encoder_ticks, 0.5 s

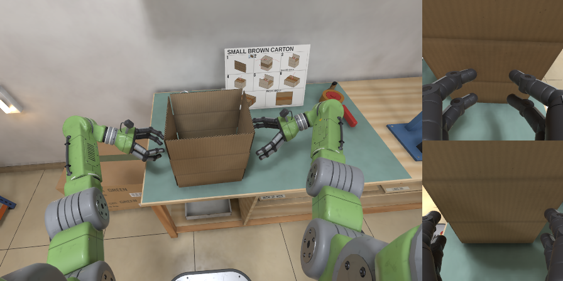R joints 25 28 39 20 116 -145 42, 578 -209 874, -2 88 -47, 100 2 0, 126, tips 18 -74 147, 18 74 147, -18 74 147, -18 -74 147. L joints 20 12 56 22 112 -136 41, 564 152 876, 2 -88 -47, -100 -2 0, 40, tips 18 28 146, 18 -28 147, -18 -28 147, -18 28 146. Torso joints 639. Base. Head -4 52. Camera 110 -5 1479, 61 -4 -79, -7 -100 0
2333,2365,2497,2275,3369,399,2529,126,18,-74,147,18,74,147,-18,74,147,-18,-74,147,2279,2182,2688,2298,3321,501,2520,40,18,28,146,18,-28,147,-18,-28,147,-18,28,146,639,0,0,2048,2003,2638

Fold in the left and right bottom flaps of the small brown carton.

2333,2370,2487,2274,3363,404,2520,126,18,-73,147,18,74,147,-18,74,147,-18,-74,147,2279,2184,2681,2300,3319,503,2516,40,18,28,146,18,-28,147,-18,-28,146,-18,28,147,692,0,0,2048,2004,2638
